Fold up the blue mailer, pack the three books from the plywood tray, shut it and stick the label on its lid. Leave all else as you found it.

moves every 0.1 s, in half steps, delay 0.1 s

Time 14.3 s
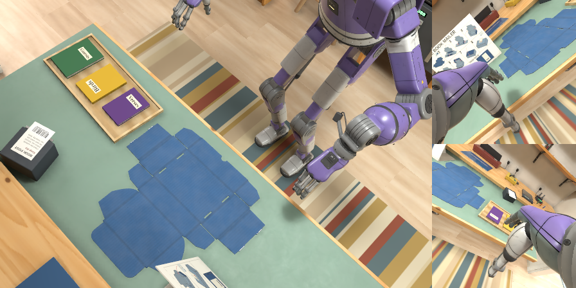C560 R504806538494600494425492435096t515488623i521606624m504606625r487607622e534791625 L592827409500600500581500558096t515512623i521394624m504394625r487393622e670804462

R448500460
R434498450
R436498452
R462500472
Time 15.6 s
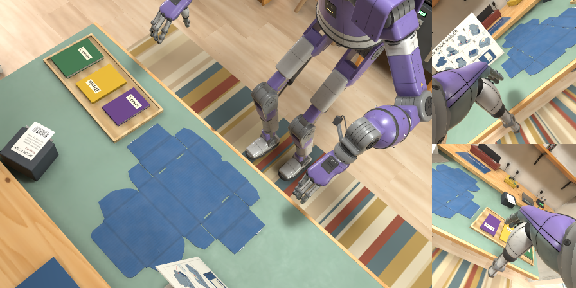C560 R486806521493600494426491433096t515488623i521606624m504606625r487607622e522793605 L591827404500600499580501560096t515512623i521394624m504394625r487393622e668804457

B557522521
B559523523
B561524524
B558523522
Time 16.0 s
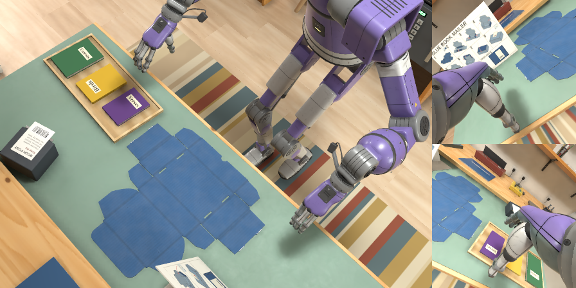C560 R475806491494600494430491429096t515488623i521606624m504606625r487607622e506793578 L587827381500600500577500564096t515512623i521394624m504394625r487393622e660804439

B554521520
B547518518
B537515515
B526511511
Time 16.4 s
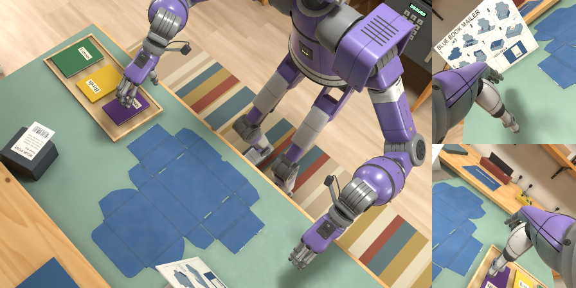C560 R466806461495600494434492425096t515488623i521606624m504606625r487607622e491793550 L584828357500600500572500569096t515512623i521394624m504394625r487393622e654804421

B514506505
hold
hold
L500498502
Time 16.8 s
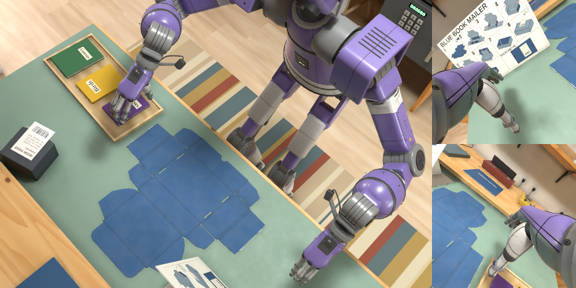C560 R463806451495600494436492424096t515488623i521606624m504606625r487607622e487793540 L584828350500600500571500570096t515512623i521394624m504394625r487393622e652804414

hold
hold
hold
hold
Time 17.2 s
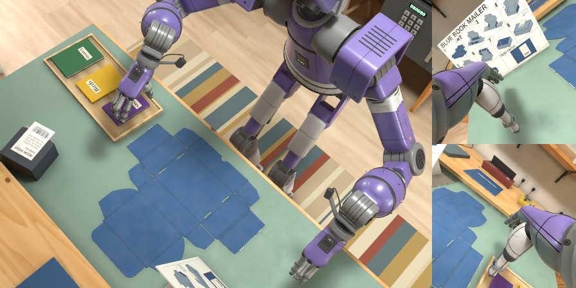C560 R464806451495600493436491424096t515488623i521606624m504606625r487607622e487793541 L584827350500600500571500570096t515512623i521394624m504394625r487393622e652804415

hold
Rt517509502i501507497m500503500r500501500
Rt548539497i502520490m500516497r499508497
Rt560569479i504529482m500532489r498521491
Rt538589459i505531476m500533485r496526486
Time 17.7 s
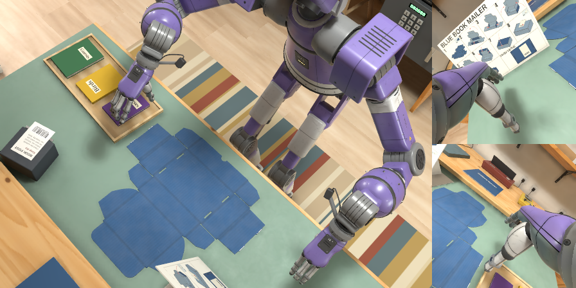C560 R464806451495600493436491424096t535498625i522612622m504611625r487609621e487793541 L584827350500600500571500570096t515512623i521394624m504394625r487393622e652804415

Rt499580455m500529481r496527481
Rt481551470m501515488
Rt484522487i501503496r499506495
Rt491508495i499493505m500497502r500499501
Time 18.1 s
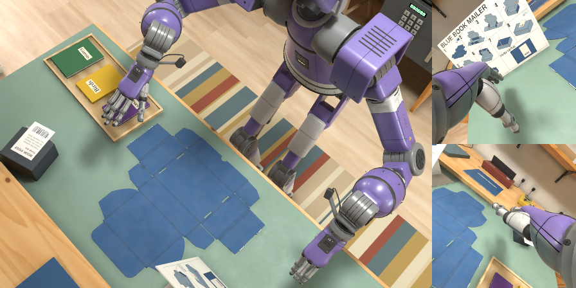C560 R464806451495600493436491424035t567595579i526640601m504650606r483640602e487793540 L584827350500600500571500570096t515512623i521394624m504394625r487393622e652804415

Rt499500500i498472513m500479512r501488509
Rt502497503i497453507m500454514r502467513
Rt504495504i498451495m500444504r503449507
Rt504496502m500456494r503452496
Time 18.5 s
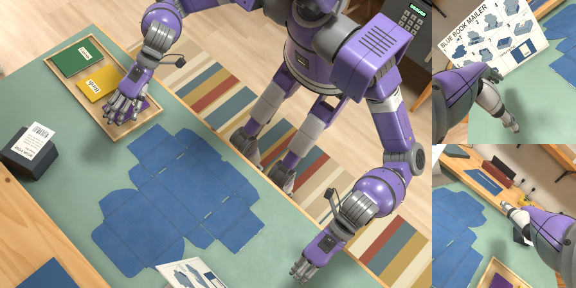C560 R464806451495600493436491424004t560600576i524611616m504628617r484627611e487793541 L584827350500600500571500570096t515512623i521394624m504394625r487393622e652804415

Rt503497501r502472493
Rt502498501i500497498
Rr500497497
R500506498r500498498 L494502504t500498501i500502501m500503500r500503500
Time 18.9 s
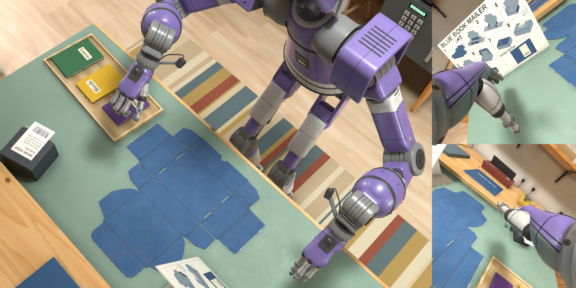C560 R464806451495600493436491424000t564596579i523581605m504584611r487580608e487793541 L584827350500600500571500570096t515512623i521394624m504394625r487393622e652804415

R500538492502502498500 L462516518502500498500t500495501i500503501m500502500r500504500
R502572486502504498500 L426532536504500496500t500481504i500510503m500506501
R500588482502506498500 L410540544506500494500t500497501i500502501m500501500
R502592482504506496500 L406540546506500494500t500503500m500501500
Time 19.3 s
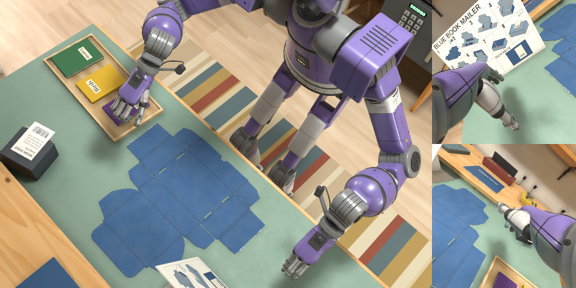C560 R464813450495600494435493424000t565596580i523581605m504584611r487578606e489796540 L576831354502600501571498570093t515506625i521398626m504397625r487397622e648806414

R502590482 L408538544504500496500
R502592482504504498500 L406540546504500496500
R500592482504506498500 L406540546506500496500
R502592480502506498500 L408540546506502494500t500501500
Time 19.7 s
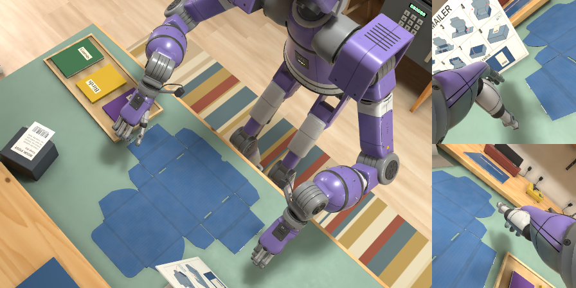C560 R464833446498600497432497427000t565596580i523581605m504584611r487578606e495803537 L557839364506600505571492570094t515508624i521400626m504398626r487397622e633812413

R502590480502506498500 L408540546506502496500
R502582484502504498500 L414538542504500496500
R502554490 L444524528
R500518496500502500500
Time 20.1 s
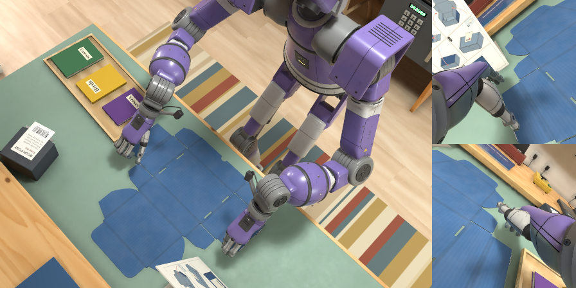C560 R464852442500600500429500429000t565596580i523581605m504584611r487578606e501809532 L538848374510599509571486570095t515509624i521400626m504398626r487397622e616816415

hold
hold
hold
hold
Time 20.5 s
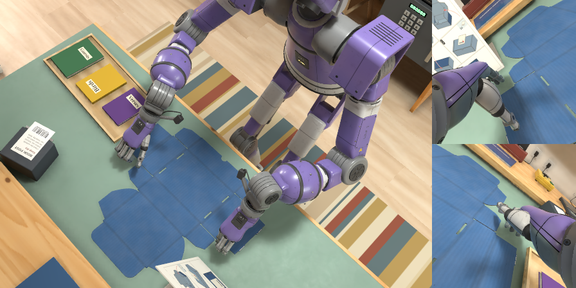C560 R465854442500600500429500430000t565596580i523581605m504584611r487578606e502810531 L535849375510599509571486570095t515509624i521400626m504398626r487397622e615816416

R500500502
R498500502
hold
hold
hold
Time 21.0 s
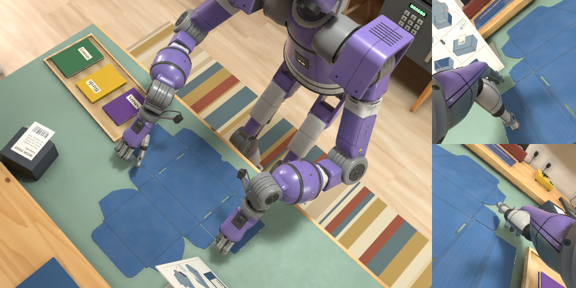C560 R464854442500600500429500430000t565596580i523581605m504584611r487578606e502810532 L535849375510599509571487570095t515509624i521400626m504398626r487397622e615816416

R502498502 L500502502
R504494504 L502506504
R504496506 L504510506
R504502504 L504510504
R504508504 L504510502
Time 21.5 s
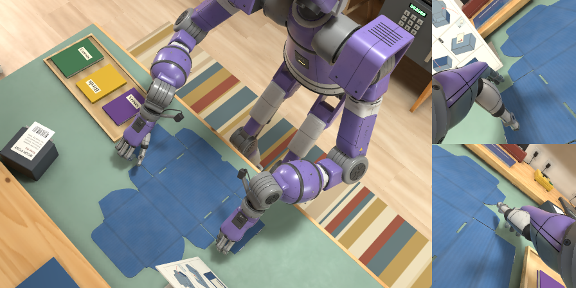C560 R465854443500600500429500430000t565596580i523581605m504584611r487578606e502809533 L536850376510599509571487570095t515509624i521400626m504398626r487397622e615816417

R504510502 L504512502
R502510502 L504512504
R502512502 L502512504
R502514504 L500510502
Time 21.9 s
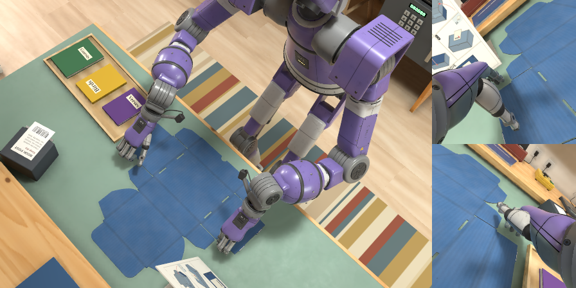C560 R465856443500600500429500430000t565596580i523581605m504584611r487578606e503810533 L537852377510599509571486570095t515509624i521400626m504398626r487397622e616817418

R502512502 L500510500
R500512500 L502512500
R500512500 L502514500
R500512500 L500512500
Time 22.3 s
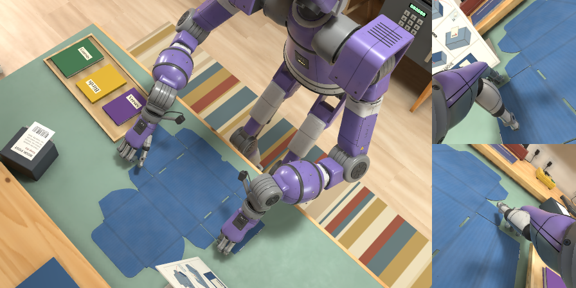C560 R466858444500600500429500430000t565596580i523581605m504584611r487578606e504810533 L537855377510599509571487570095t515509624i521400626m504398625r487397622e617817418

R500498500 L500500502
hold
Lm500499500
hold
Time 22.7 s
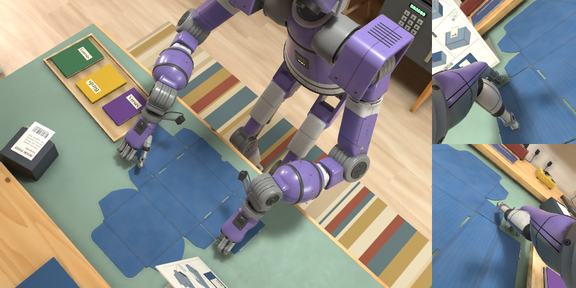C560 R466858444500600500429500430000t565596580i523581605m504584611r487578606e504811534 L537855377510599509571487570095t515509624i521400626m504398625r487397622e617817419

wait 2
R500508500 L500502500502500500500
R502516498 L500504500
R504514500 L502504502502500498500
R506504504 L506502506
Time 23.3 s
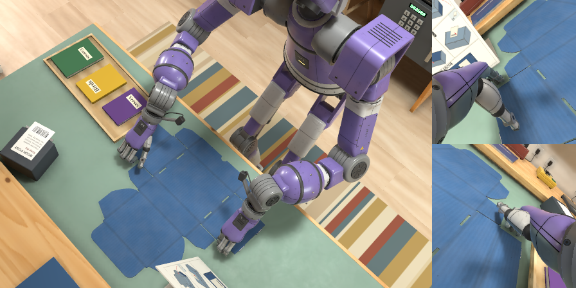C560 R466860444500600500429500430000t565596580i523581605m504584611r487578606e504811533 L537855377509599510571487570095t515509624i521400626m504398625r487397622e617817418

R516500516 L516502518
R526500528 L528504528m500502500
R532502532 L534502532
R534502532m501500500 L536502534m500503501
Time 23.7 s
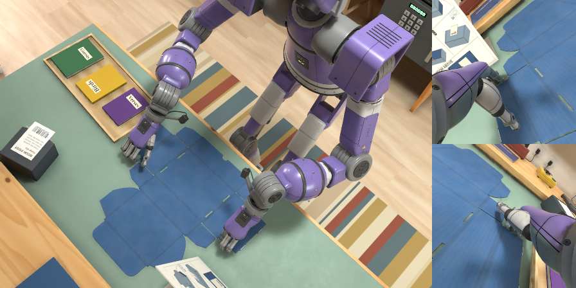C560 R469860447500600500429500430000t565596580i523581605m504584611r487578606e506811537 L540855380510599510571486570096t515509624i521399626m504395625r487397622e620818420

R534502532 L534502532i500498499
R532502532m501500501 L532502532
R532500532 L534504534m501503501
R528498528m500499501 L530500534
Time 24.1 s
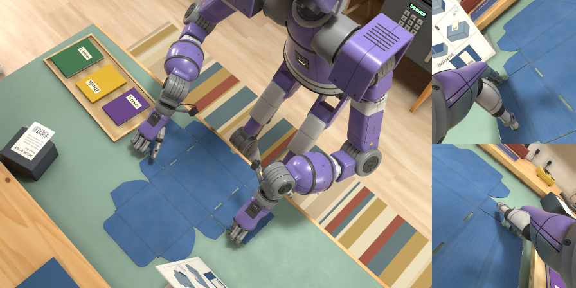C560 R476860453500600500429499430000t565596580i523581605m505585611r487578606e510811545 L547855386510599510571486569095t515509624i521400626m504397625r487397622e628818425

R508480504 L508482530500502500500i500496499
R486460472500504500500m499499500 L482464530500504502500i500495498m500501500
R470466438500508500500 L464470554498508504500i500496499m499499499
R466488418502510498500 L458490586496510506500i500499499
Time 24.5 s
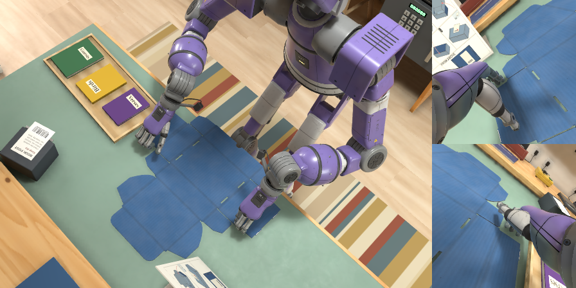C560 R478856454500600499428499431000t565596580i523581605m505584612r487578606e510810545 L549851393509599509572487569094t515509624i521399626m505399626r487397622e631819428

R464496412500512500500 L458500602494510506500i500499500
R464496408500514500500e486508396 L456500606494510506500m500499500
R464498410500514500500 L456502602494510508500
R464498410500512502500 L456502602494512508500e484508544
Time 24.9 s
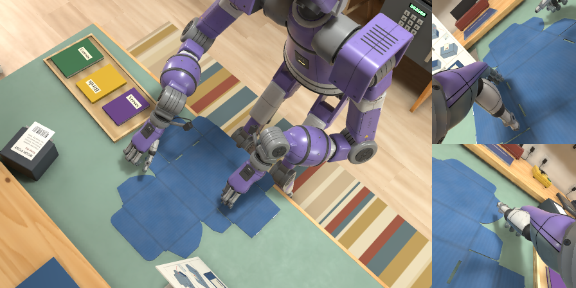C560 R470854436501600500422501438000t565596580i523581605m505584612r487578606e507814524 L540849413505600505577493564096t515509624i521397625m504398625r487397622e627822438

R464498408498514502500 L456502604494512508500e482504522
R464498408498514502500 L460502596494510506500e480504506
R464498410498514502500 L474502560498506504500e486502500
R466496416498512502500 L490500522
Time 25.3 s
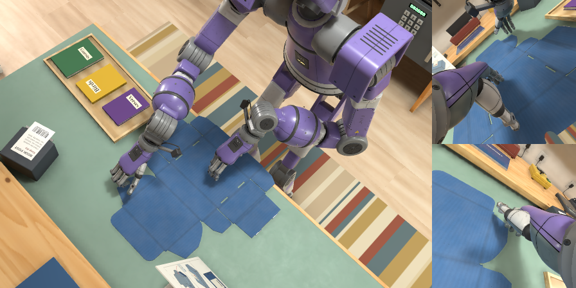C560 R462854417501600500416501446000t565596580i523581605m505584612r487578606e505811502 L531850434500600499582500558096t515509624i521398625m504398625r487397622e623823444

R478498446 L500500502
R492500482500502500500
hold
R500500502
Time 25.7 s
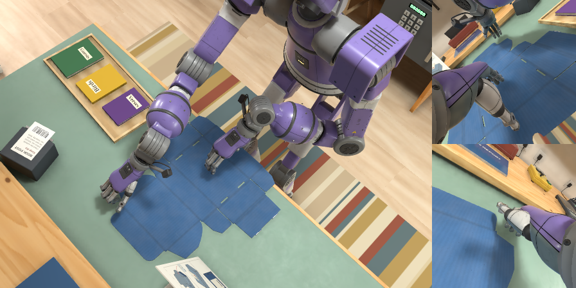C560 R458853405500600500413501450000t565596580i523581605m505584612r487578606e505805488 L529850437499600500582501557096t515509624i521398625m504398625r487397622e622823444

hold
hold
R500502500
R500502498 L500502498
R500502498
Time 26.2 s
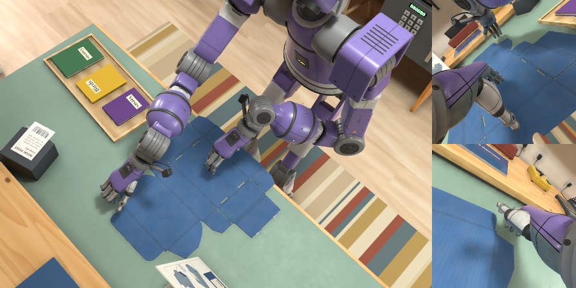C560 R458854405500600500413500450000t565596580i523581605m505584612r487578606e505805488 L529850437499600500582501557096t515509624i521398625m504398625r487397622e622823444

hold
hold
R502520500 L498520500
R504536500 L498538500
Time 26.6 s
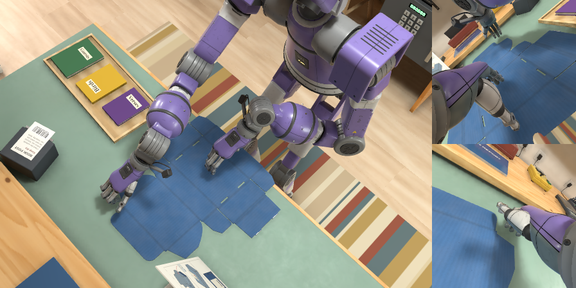C560 R458854405500600500413500450000t565596580i523581605m505584612r487578606e505805488 L529850437499600500582501557096t515509624i521398625m504398625r487397622e622823443

R506538502 L498540500
R506526502 L498528500
R508514504 L500522502
R512508506 L502526502
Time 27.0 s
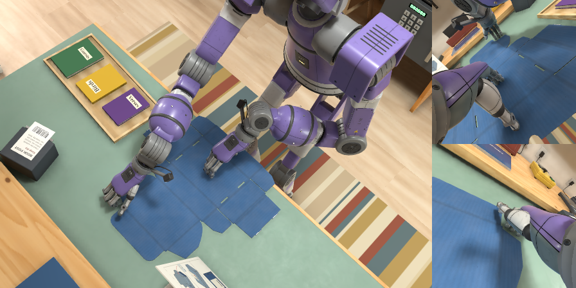C560 R459860405500600500413500450000t565596580i523581605m504584611r487578606e506806488 L529856437498600499582502557096t515509624i521398625m504399624r487397622e623823444

R518506510500500500500 L502526502m501498501
R522506512 L504526502502500496500t501498501
R516506508 Lm501496502
R510504504m501496500 Lt501496501m501496502
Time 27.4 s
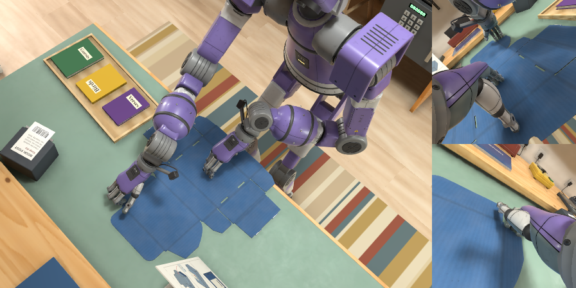C560 R462860407499600499413499450000t565596580i523581605m504589611r487578606e508808491 L528856437497600499582503557096t514511623i521398625m503400624r487397622e624823444

R506498502m501493499 Lm502495502
R504488502m501491499
R504476502m500490498 Lt502495502m502494502
R506466504m500488498 Lt502494502
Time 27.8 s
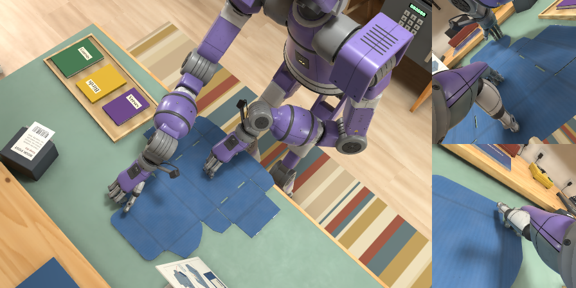C560 R462858407499600500413499450000t565596580i523581605m505591612r487578606e508809491 L528856437497600498582503557096t514511623i521398625m504400625r487397622e624823444

R508458506m500487497e480494514 Lm502493502
R512454510m500486497e470490518 Lt502494502
R516454514m500485496e478494518 Lm502492501
R518452516m500484496 Lt502494502
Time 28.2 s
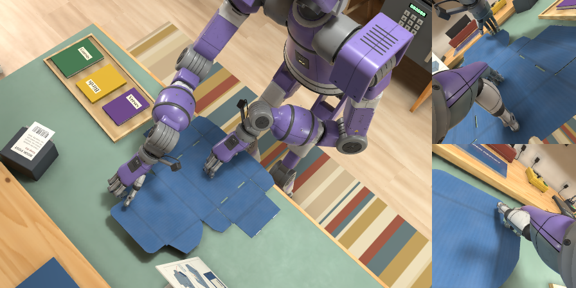C560 R463848408499600499413499450000t565596580i523581605m505591612r487578606e504807494 L528856437497600498582504557096t514510624i521398625m504400626r487397622e624823445

R522454520m500482496 Lm502491501
R524456522m500482495e506508510 Lt502494502
R518476516m501481495 Lt502494502m502491500
Rm501483496 Lm502490500
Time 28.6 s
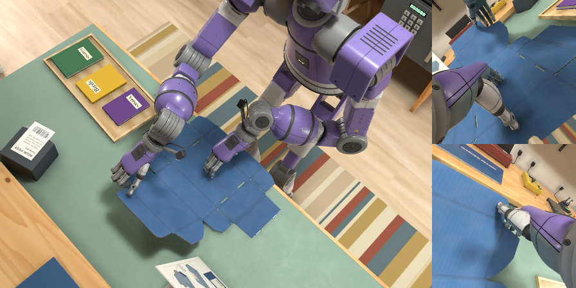C560 R467838412499600499413498450000t565596580i523581605m504585610r487578606e503808496 L529856437497600498582504557095t515509624i521398625m504399626r487397622e624823445

Lt503494502
Rm500504502
Rm499511504
R498500498m499512503
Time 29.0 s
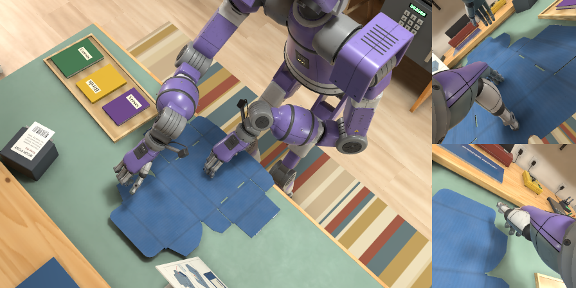C560 R468838412500600500413500450000t565596580i523581605m505575609r487578606e504808497 L529856437497600498582503557096t515509624i521398625m504397625r487397622e624823445

R496500498
R496500496 Lm501493500
hold
Lm501494500
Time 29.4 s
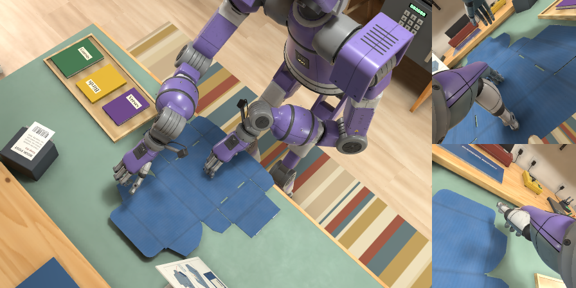C560 R468838412500600500413500450000t565596580i523581605m505584611r487578606e504808496 L529856437497600498582503557096t515509624i521398625m504397625r487397622e624823445

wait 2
Rt502498501i500500502
Rt511480513i499505511m500503503r500501502
Rt506449532i498515518m500509509r500508508 Lm500495500
Rt480421542i498521516m500516512r500518513 Lt504494502
Rt443414531m500515510r501521512
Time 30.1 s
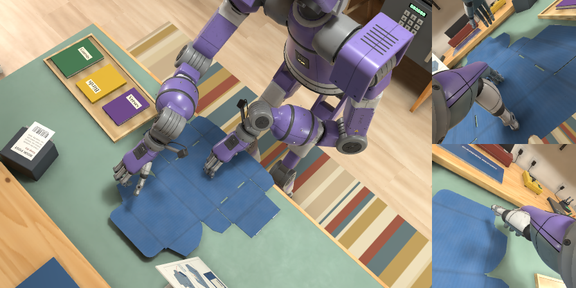C560 R468838412500600500413500450000t574577593i522588617m504588615r487581609e504808496 L529856437497600498582503557096t515509624i521398625m504397625r487397622e624823444

Rt449439514i499506502r501517507
Rt464467499i500503499m500507502
Rt487487497r500504501 Lm501496501
Rt494495498i500502499r500503500
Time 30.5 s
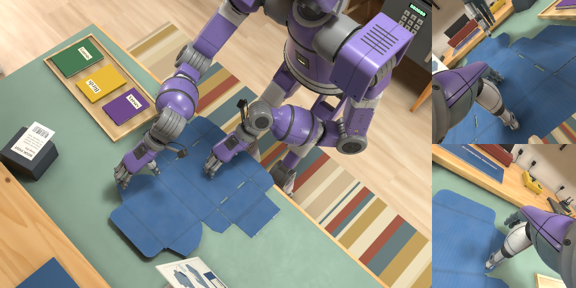C560 R468838412500600500413500450096t521493625i521604625m504604625r488604621e504808496 L529856437497600499582503557096t515509624i521398625m504397625r487397622e624823444

Ri500501500
hold
hold
hold
Lm500496501
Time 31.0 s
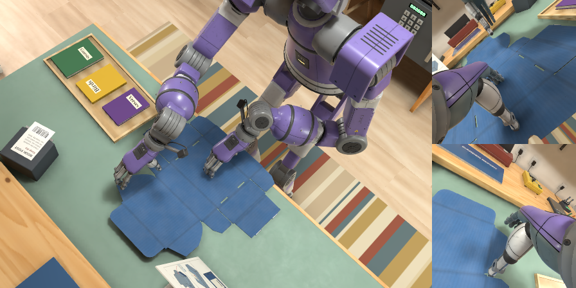C560 R468838412500600500413500450096t516488623i521606624m504606625r488607621e504808496 L529856437497600499582503557096t515509624i521398625m504397625r487397622e624823444

hold
Lm500497501
Rt499502501i500498501m500499500r500499500
R486504494504498494500t499512501i500489501m500493500r500493500
R472508486510496486500t500517501i500484501m500487500r500488500
R460508480514494478500m500487500r500488500
R460510478514492476500t500511500i500490500m500487500r500488500 Lt504493501m501497502
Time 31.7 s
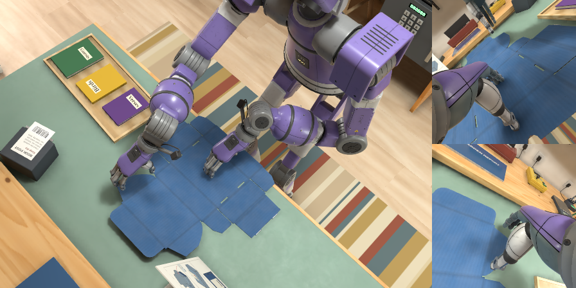C560 R464839410507600505415508449078t515501624i521592625m504597625r488597621e502806493 L529856437497600499582503557096t515509624i521398625m504397625r487397622e624823444

R458510478514492478500m500488500r500488500
R460510478514494478500t500507500i500494500m500489500r500488500 Lm501497502
R464512482512496480500t500505500i500495500m500495500r500495500
R472516486508496486500t500504500i500495500m500497500r500496500 Lt504492502
